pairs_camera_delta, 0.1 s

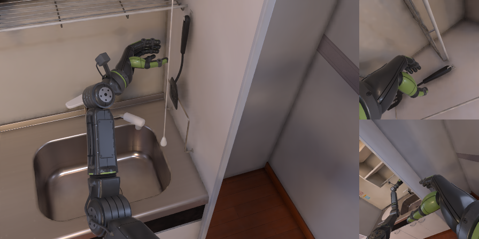R 419 157 669, -97 0 23, 14 -78 60, 96, tips 15 -12 123, 21 106 124, 4 106 125, -13 107 122, -28 104 102. L -55 -189 1028, 94 -23 24, 33 73 -60, 58, tips 15 -10 124, 21 -83 125, 4 -83 125, -12 -84 122, -27 -83 111. Camera 1879, 7 -66 -75

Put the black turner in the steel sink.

R: position x=+0 y=+0 z=+0 rotation rx=+0.1 ry=+0.0 rz=+0.0 | L: position x=+5 y=-1 z=+3 grip=-10 thumb thumb_x=+0 thumb_y=-5 thumb_z=+0 index index_x=+0 index_y=+5 index_z=+0 middle middle_x=+0 middle_y=+5 middle_z=+0 ring ring_x=+0 ring_y=+5 ring_z=+0 little little_x=+0 little_y=-3 little_z=-1
